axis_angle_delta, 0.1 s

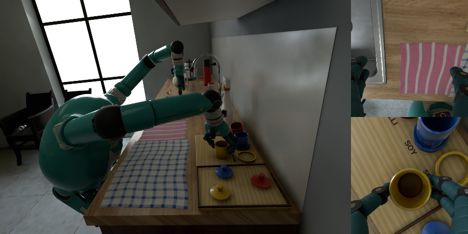R 654 -191 54, 19 33 -93, 87 -49 0, 50, tips 0 -33 145, 12 33 146, -12 35 146. L 489 201 194, 0 0 -100, 0 -100 0, 126, tips 0 75 145, 12 -74 147, -12 -74 147. Base. Camera 563 -848 456, -11 92 -37, 99 7 -11

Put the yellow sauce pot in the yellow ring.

right position: 0.1 0.0 1.4; rotation: 0.69 -0.72 -0.01 0.1; gripper: 3.5; thumb: 0.0 1.5 -0.3; index: 0.0 -1.2 -0.2; middle: 0.0 -1.3 -0.2
left position: 0.0 0.0 0.0
base: 0.0 0.0 0.0
